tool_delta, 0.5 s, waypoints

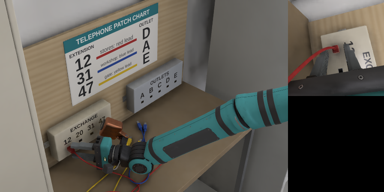R -229 870 905, -99 1 17, -1 -100 1, 34. Camera 955, 0 58 81, 100 0 0

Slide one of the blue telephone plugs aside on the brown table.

R447499439511502481501
